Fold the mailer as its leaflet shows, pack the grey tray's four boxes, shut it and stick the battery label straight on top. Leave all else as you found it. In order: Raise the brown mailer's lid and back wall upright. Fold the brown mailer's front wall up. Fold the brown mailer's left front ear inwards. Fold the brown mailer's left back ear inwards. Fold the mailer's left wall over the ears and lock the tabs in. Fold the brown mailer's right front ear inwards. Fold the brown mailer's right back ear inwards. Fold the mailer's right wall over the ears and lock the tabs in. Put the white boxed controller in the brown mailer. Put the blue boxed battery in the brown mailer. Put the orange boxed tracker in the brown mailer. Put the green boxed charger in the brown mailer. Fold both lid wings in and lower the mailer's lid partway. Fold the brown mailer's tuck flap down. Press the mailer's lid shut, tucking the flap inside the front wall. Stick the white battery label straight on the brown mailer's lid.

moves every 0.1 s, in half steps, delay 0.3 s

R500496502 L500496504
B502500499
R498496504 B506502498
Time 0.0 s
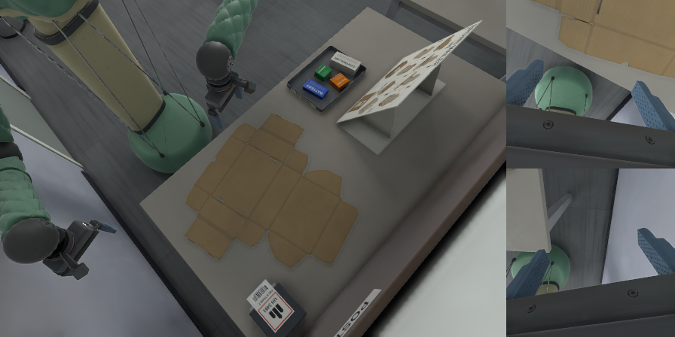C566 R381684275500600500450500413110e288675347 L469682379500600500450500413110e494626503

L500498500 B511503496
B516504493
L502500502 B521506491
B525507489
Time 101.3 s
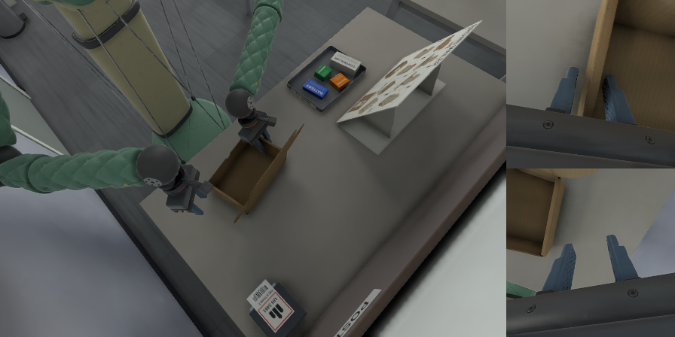C566 R452681304519597484494485401040e318651328 L496721367530593478442500418032e506656502

R524470495492464504500 L508452514519500524500
R524472493494464504500 L506466514516500520500
R526474493494464504500 L504474510510500514500
R528478493492464504500 L502488508
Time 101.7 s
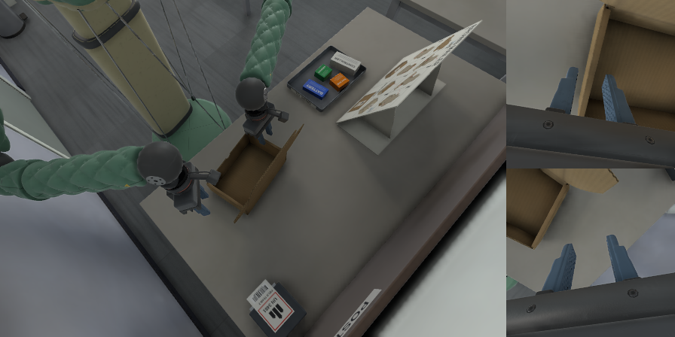C566 R457675302519597484522480404040e322644320 L497707368511599491442499418032e511651497

R530480493492464506500
R530482491494464506500
R532484491494464504500 L500498502
R532488491492466504500
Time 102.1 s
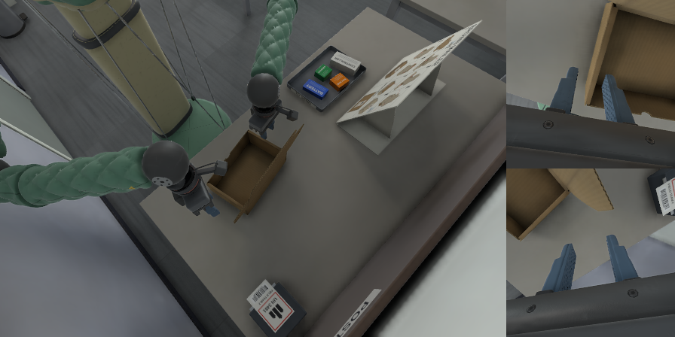C566 R463670300521597484548476416040e327639313 L498701369501600499442500418032e513649496

R532490491494470504500
R526490493496476502500
R518492496496482502500
R508496500498490502500
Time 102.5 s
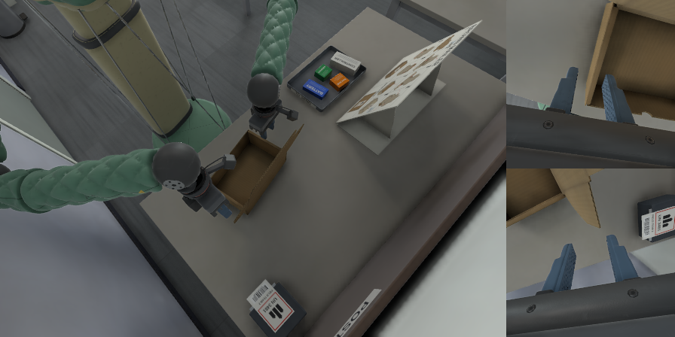C566 R470667297521597485570474433040e334634308 L498702369501600499442500418032e513649496

hold
R500496502
hold
hold
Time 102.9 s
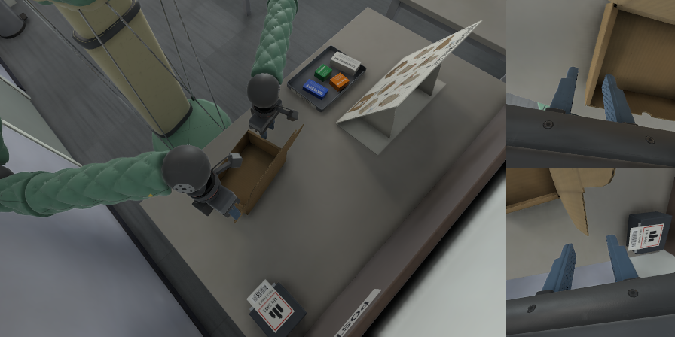C566 R474666295521597486579475444040e338632306 L498702369501600499442500418032e513649496

hold
R500496504
R500496506 L502498502
hold
L500498502
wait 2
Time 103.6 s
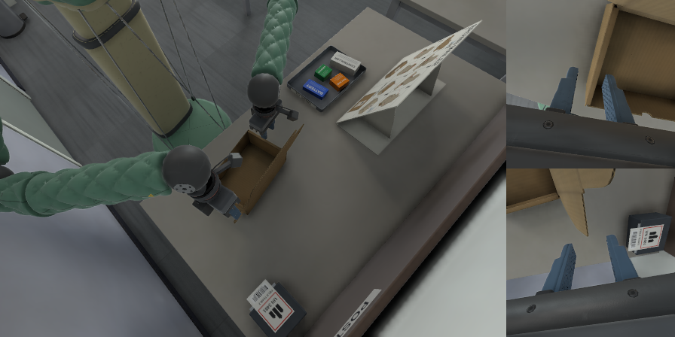C566 R474666296521597486579475444040e338632306 L498702369501600499442500418032e513649496

L512496518
L527494535
L545494553e523482541
L557494565
L564496573
L566500578500502502537
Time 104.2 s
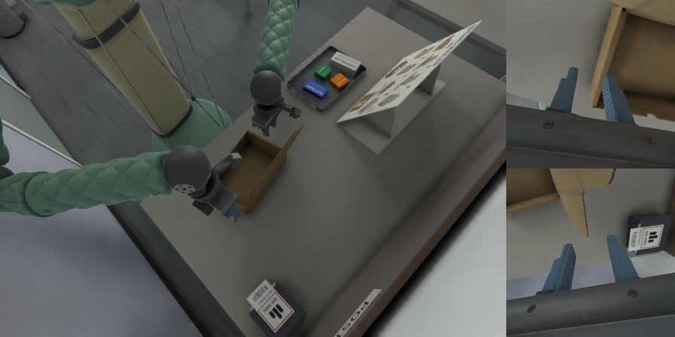C566 R474666295521597486579475444040e338633307 L501701373501600499442500418032e514648499

L568500580
L568500580
L568502580e519470562
L566504578e519470558
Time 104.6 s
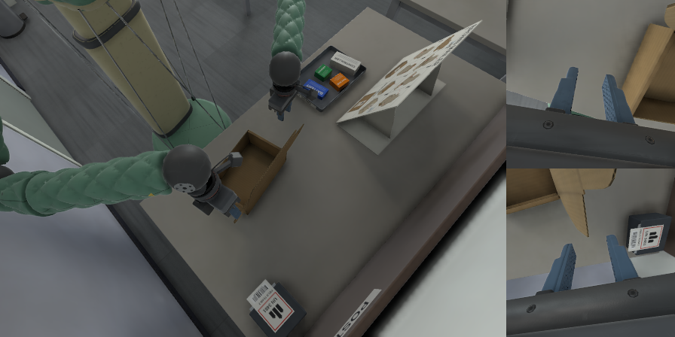C566 R474666296521597486579475444040e338632307 L514701388500600499442499419032e519644515

L568504578e515470556
L566504578
L568502580
L566504578
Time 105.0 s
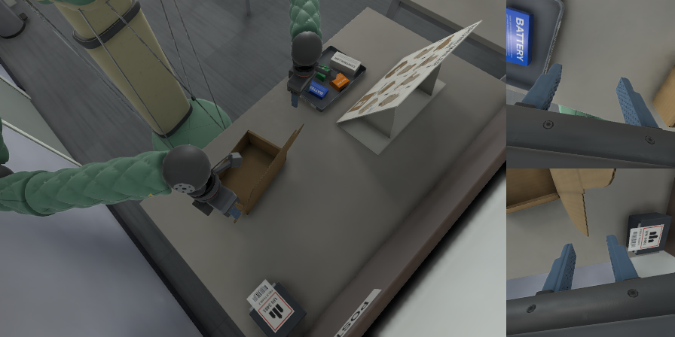C566 R474666296521597486579475444040e337633306 L530702405500600499441499419069e523637531

L568504578
L568506580
L564506579500502498500
L564506577e507468538
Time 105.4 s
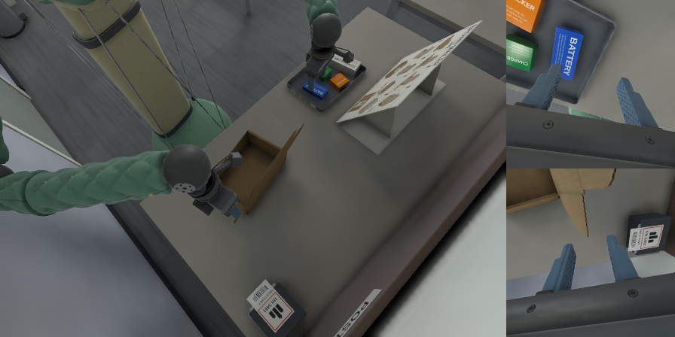C566 R474666296521597486579475444040e337632306 L544703421500600499441499419069e525630546

L566504578500502500500
L568502576
L566502574
L559500565
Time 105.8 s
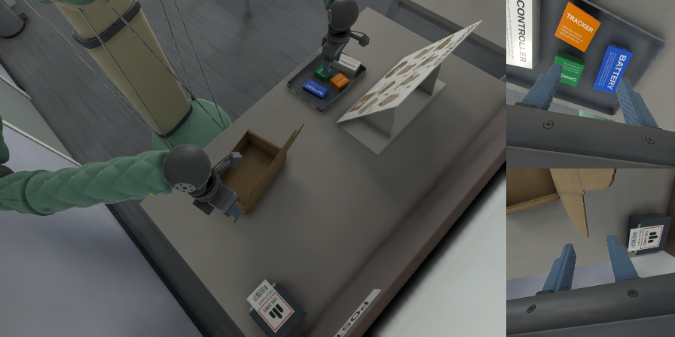C566 R474666296521597486579475444040e338633306 L559705439500600499441499419069e525623559

L549498555
L531498537
L514498518
L504496506
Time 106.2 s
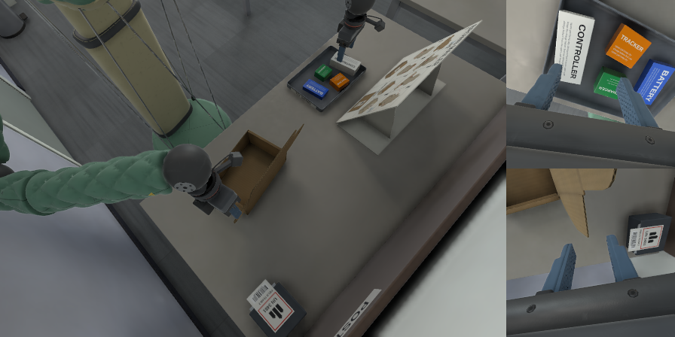C566 R474666296521597486579475444040e338633306 L574706455500600499440499420069e525616567

hold
hold
hold
hold
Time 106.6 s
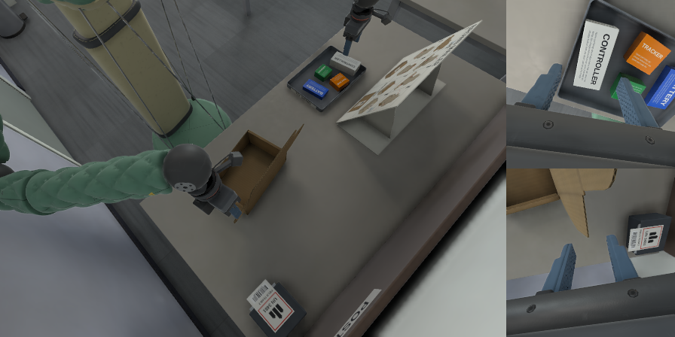C566 R475666296521597486579475444040e338633306 L579706460500600499440499420069e525615570

L496496500
L494496498
hold
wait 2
L496510498
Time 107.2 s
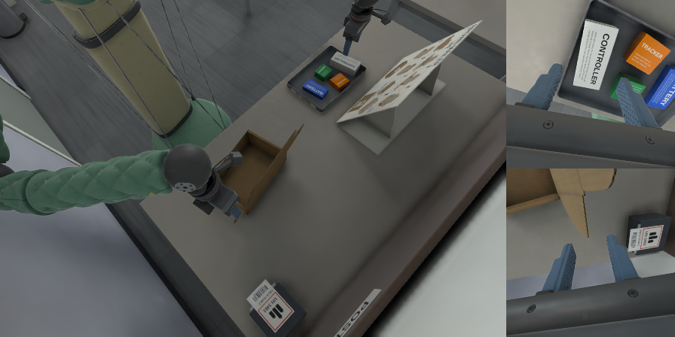C566 R475666296521597486579475444040e338633306 L579706459500600499440499420069e525615569

L496526498502500500500
L496544496
L496552496
L494550496500502500500
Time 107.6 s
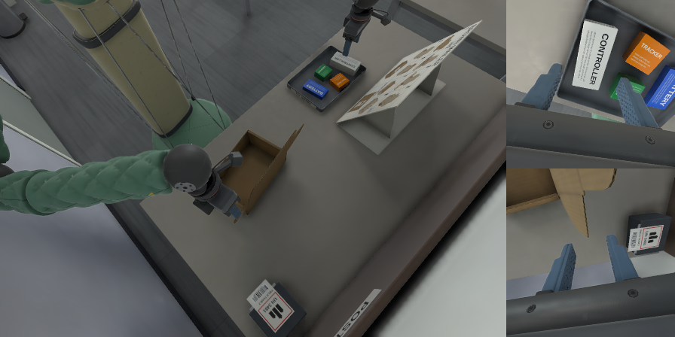C566 R474666296521597486579475444040e338633306 L578707459500600499440499420069e525615569

L498538498
L498532498
L498526500500500498500e503514476
L498514502
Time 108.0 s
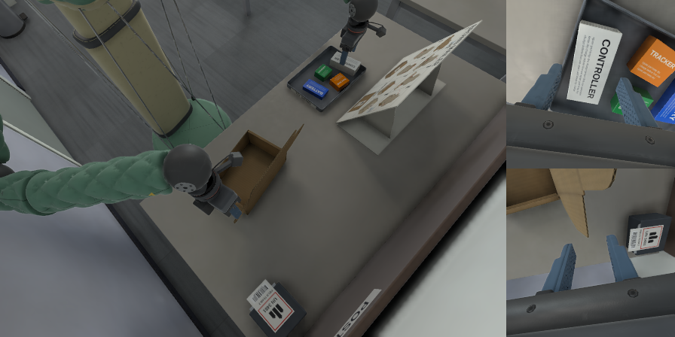C566 R475666296521597486579475444040e338633306 L578718458500600500440500420069e524621565

hold
hold
L498496500500500500496
hold
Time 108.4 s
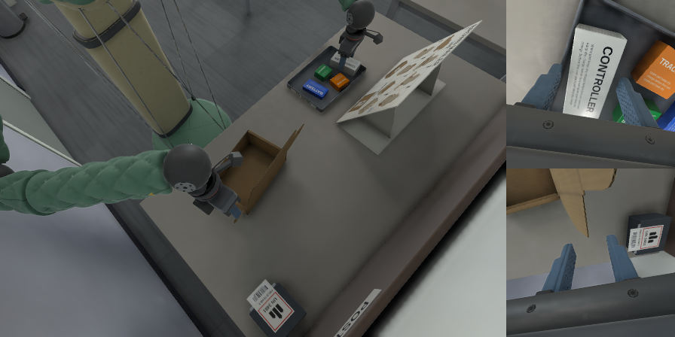C566 R475666296521597486579475444040e338633306 L578725458500600500440500420069e523623563

L498496500500500500496
hold
L498496500500500500496
hold
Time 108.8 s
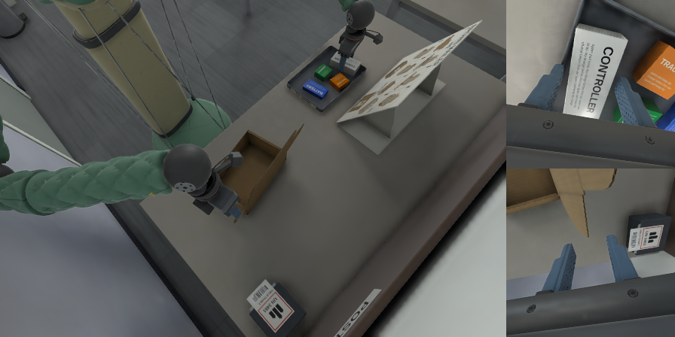C566 R474666296521597486579475444040e338633306 L578725458500600500440500420065e523623563

L498496500500500500496
hold
L498498500500500500496
hold
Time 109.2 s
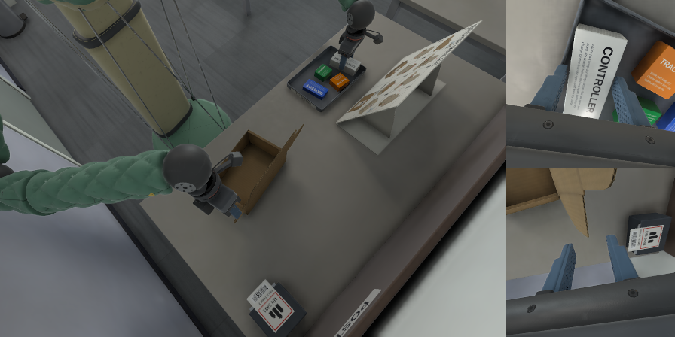C566 R474666296521597486579475444040e338633306 L578725458500600500439500420057e523623563

L496498500500500498496
hold
L498498500500500500500
L498498502
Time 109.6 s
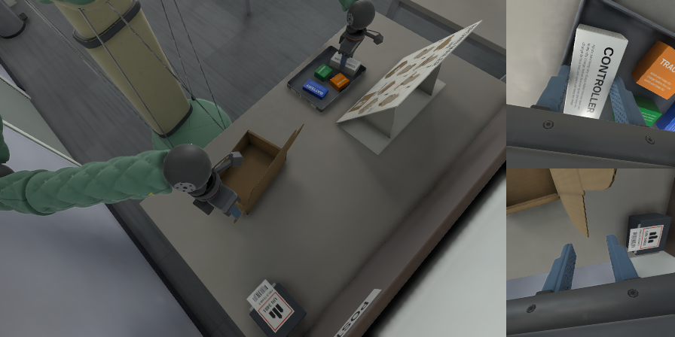C566 R474666296521597486579475444040e338633306 L578725458500600500440500420050e523623563

hold
hold
L498478500
L494458498
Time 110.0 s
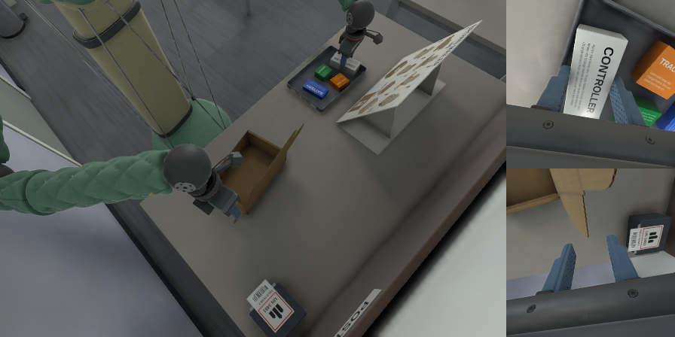C566 R474666296521597486579475444040e338633306 L578725458500600500440500420049e523623563

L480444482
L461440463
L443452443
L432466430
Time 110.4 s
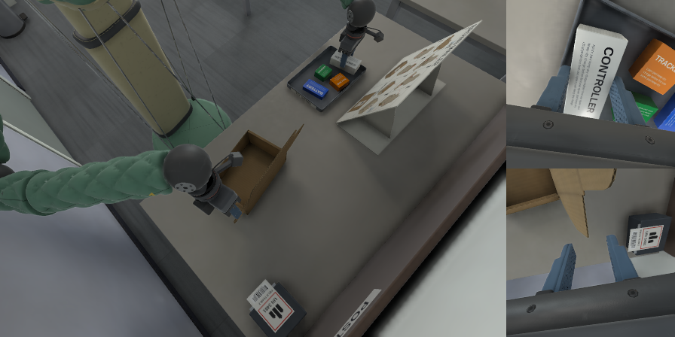C566 R475666296521597486579475444040e338633306 L578721458500600500440500420049e524621564

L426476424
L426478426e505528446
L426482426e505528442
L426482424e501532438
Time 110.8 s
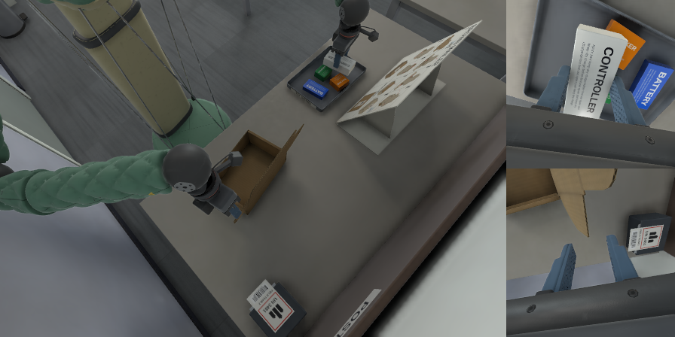C566 R474666296521597486579475444040e338633306 L567711447500600500440500420050e524622561

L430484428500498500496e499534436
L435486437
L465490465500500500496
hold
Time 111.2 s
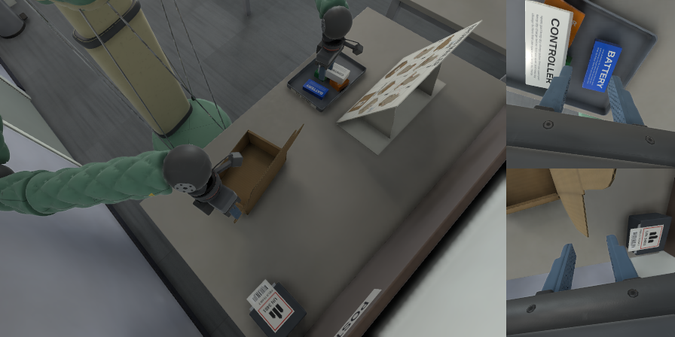C566 R474666296521597486579475444040e338633306 L551707430500600500440501420046e525628552

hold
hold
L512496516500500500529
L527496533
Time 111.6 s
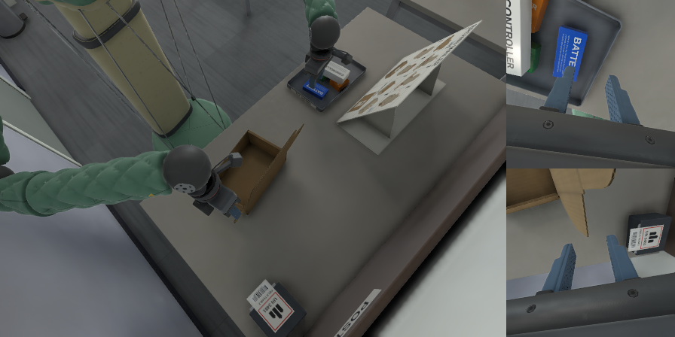C566 R474666296521597486579475444040e338633306 L543706421501600501440501420039e524631545

L547494551500502500500
L559494563
L562494569498502500500
L562496569498502500500
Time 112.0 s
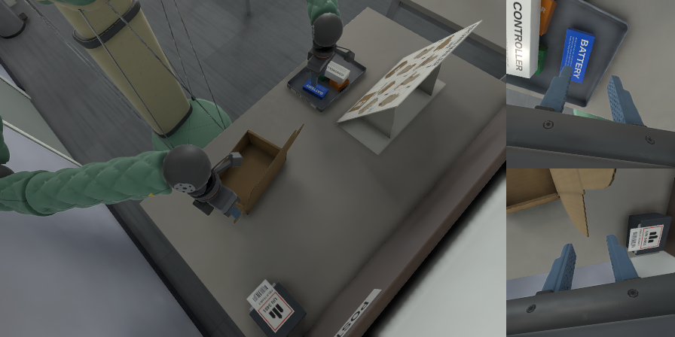C566 R474666296521597486579475444040e338633306 L546706425501600501440501420056e525630548

L549496553
L535496537500502500500
L518496520
hold
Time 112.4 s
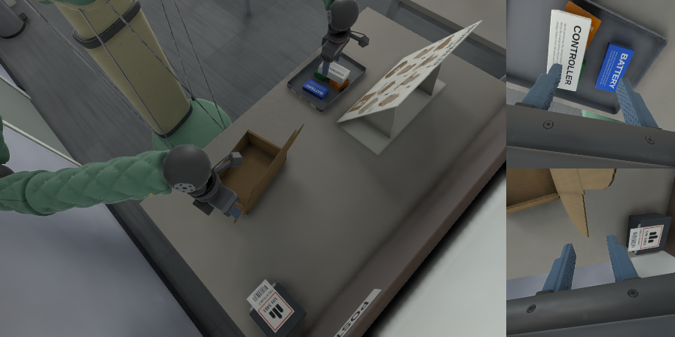C566 R474666296521597486579475444040e337633306 L559705439500600500439500421068e525623558

L498496500
hold
hold
hold
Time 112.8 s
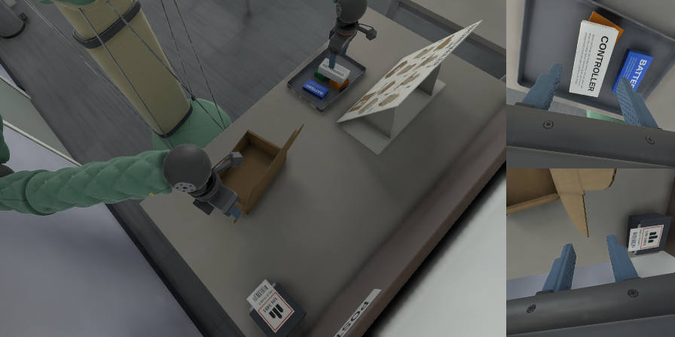C566 R474666296521597486579475444040e338633306 L564705444500600500438500422068e525621561

hold
L500498502
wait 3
L496512500
L496528500e500512480
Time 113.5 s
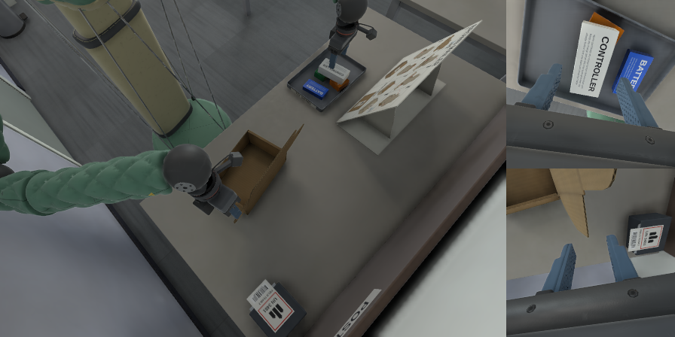C566 R474666296521597486579475444040e338633306 L564705444500600500438500422068e525621561

L496538500
L496540498
L496540498
L498534502
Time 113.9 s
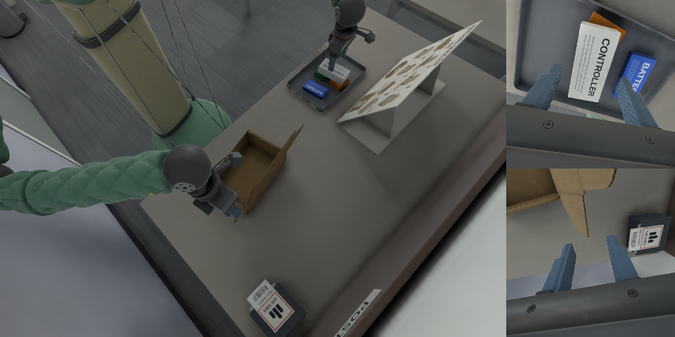C566 R474666296521597486579475444040e338633306 L564709444500600500438500422068e525622561

L498530502
L496528500
L498514500
hold
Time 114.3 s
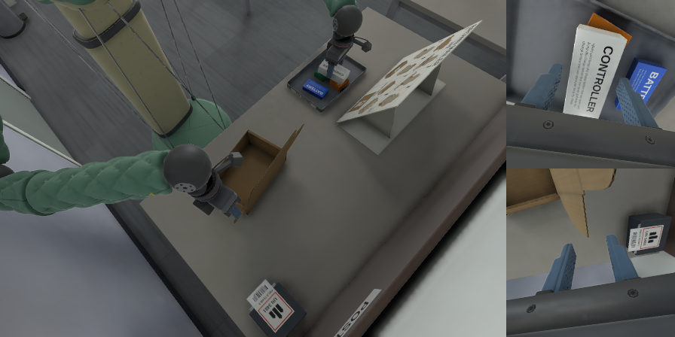C566 R474666296521597486579475444040e338633306 L564718444500600500438500422068e524625558

hold
L498498500500500500496
hold
hold
L498496502500500500496
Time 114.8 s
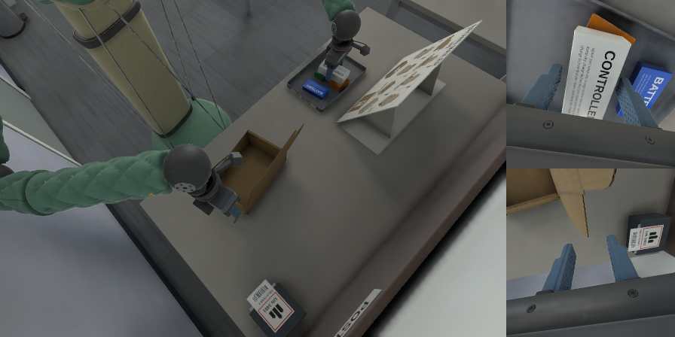C566 R474666296521597486579475444040e338633306 L564721444500600500438500422068e523627557

hold
L498496502500500500496
hold
L498498500500500500496
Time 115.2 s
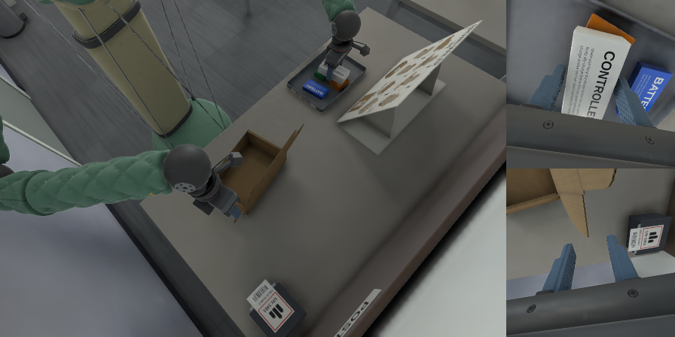C566 R474666296521597486579475444040e338633306 L564721444500600500438500422061e523627557

hold
L498496500500500500496
hold
L500496502500500500496
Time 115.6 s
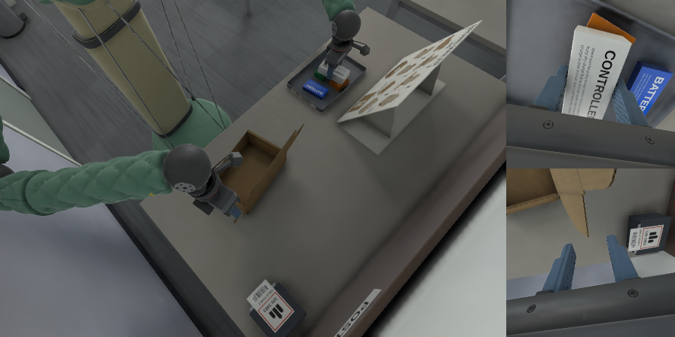C566 R474666296521597486579475444040e338633306 L564721444500600500438500422053e523627557

hold
hold
hold
hold
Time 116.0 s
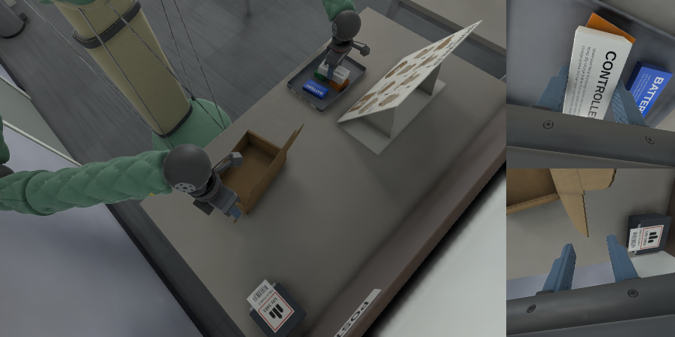C566 R474666296521597486579475444040e338633306 L564721444500600500438500422050e523627557

L498476500
L494456496
L478446481
L459444461
L441456441
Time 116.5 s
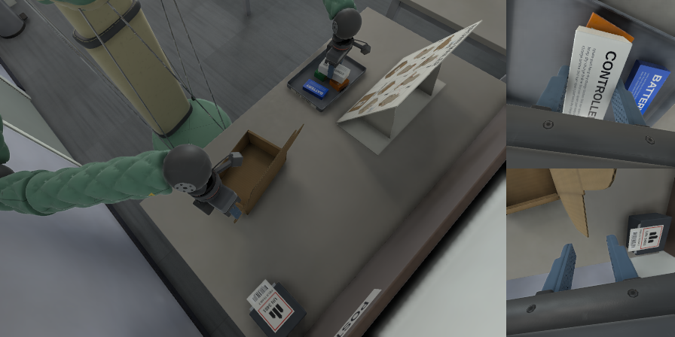C566 R475666296521597486579475444040e338633306 L564718444500600500438500422049e523626558

L430472428e505524446
L424480424500498500500e503528440
L426480424
L426484426
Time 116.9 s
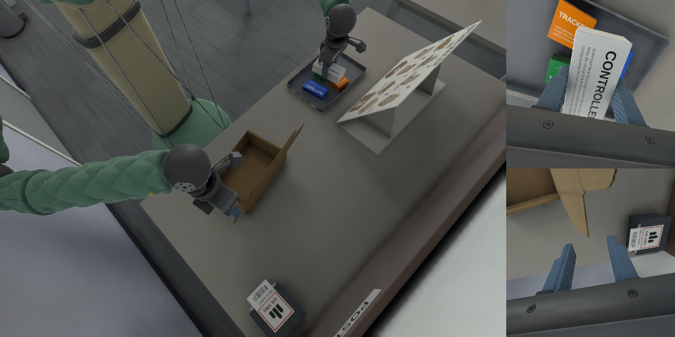C566 R474666296521597486579475444040e337633306 L554709434500600500438500422049e524626555

L428484426
L426486426
L428486426
L426486424498498500500e492528420
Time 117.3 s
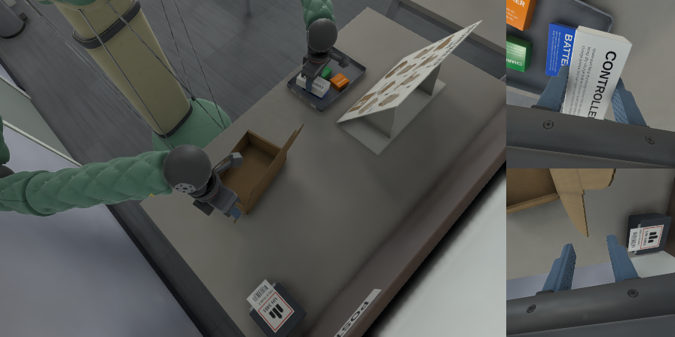C566 R474666296521597486579475444040e338633306 L538706417500600500439500421049e524633543

L426486422
L428486424500496500500
L428486424
L432486422500498500500
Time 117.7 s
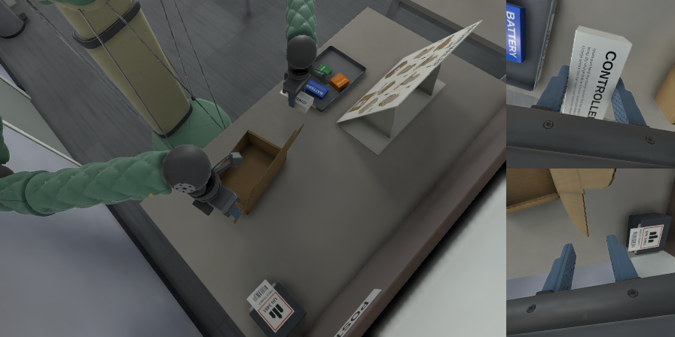C566 R474666296521597486579475444040e338633306 L522703400500600500439500420049e522640528

L434488418498498500500e478520403
L438490419e478516403
L438490417498498500500e474514401
L444494419e472512401
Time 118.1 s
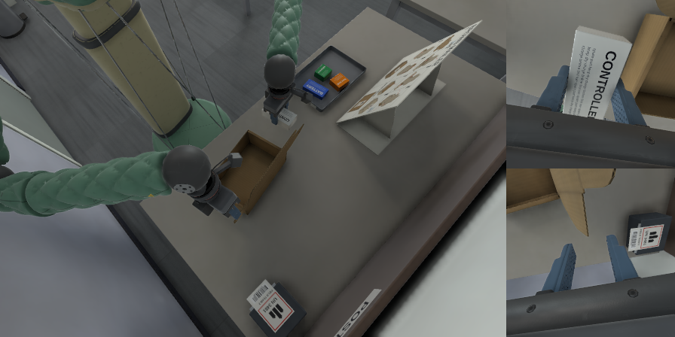C566 R474666295521597486579475444040e338633306 L507701382500600500441500419049e517646511

L450494423500500500500e472508407
L461494439e476504423
L473494457e481500446
L486496482
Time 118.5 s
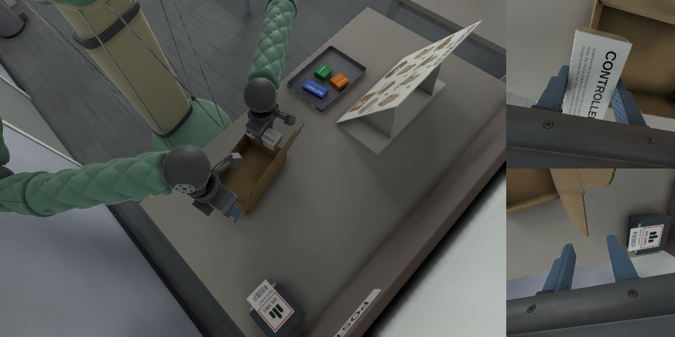C566 R474667296521597486579475444040e338633306 L494700363500600500442500419049e512649491

L494496498
hold
hold
hold
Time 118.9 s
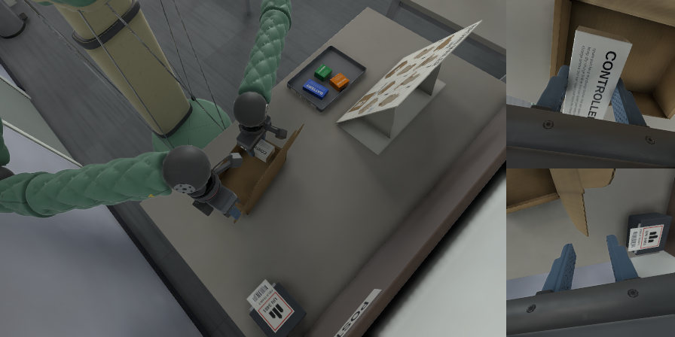C566 R474666296521597486579475444040e338633306 L489700355500600500442500419049e508650480

hold
L500496502
L502496504
hold
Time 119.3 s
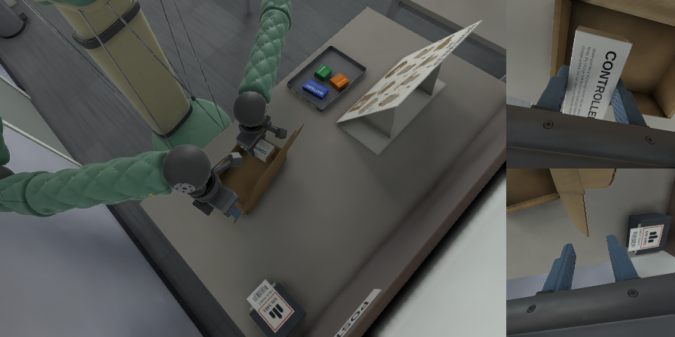C566 R474666296521597486579475444040e338633306 L489700355500600500442500419049e508650480

hold
hold
L498518502500498500500
L496542502
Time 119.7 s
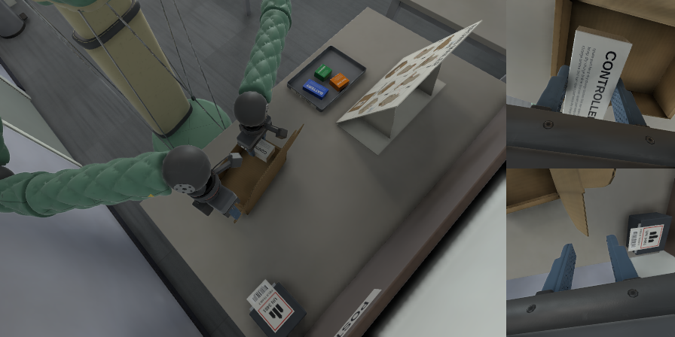C566 R474666296521597486579475444040e338633306 L489700355500600500442500419049e508650481

L496568502
L498584502
L498582504e478514489
L498568504e482510488
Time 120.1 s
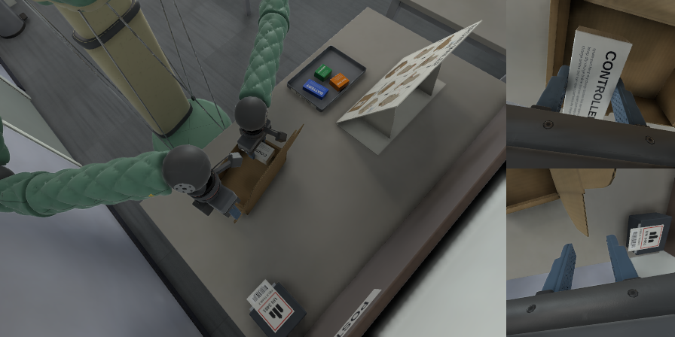C566 R474666296521597486579475444040e338633306 L489707355500600500442500418049e507651481

L500546502e486508488
L500532502498500500510
L500514502
hold
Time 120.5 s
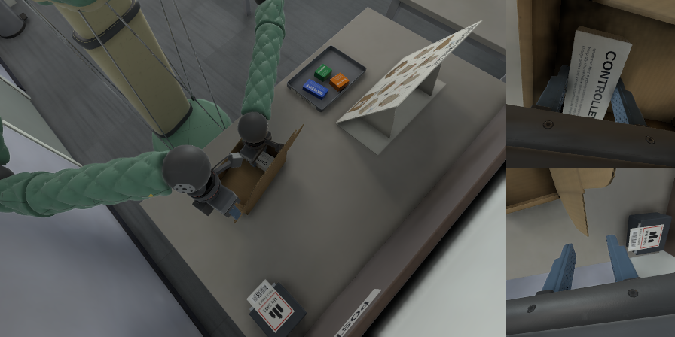C566 R474666296521597486579475444040e338633306 L488724355500600500442500418049e502655481

hold
hold
hold
L500478504
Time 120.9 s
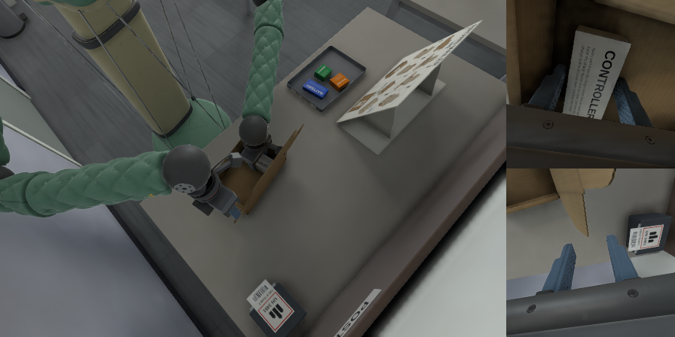C566 R474666296521597486579475444040e338633306 L489728355500600499442499418059e501656481

L500456504
L502432506
L508420514
L529434539e533478525
L550462567502500500505e541478551
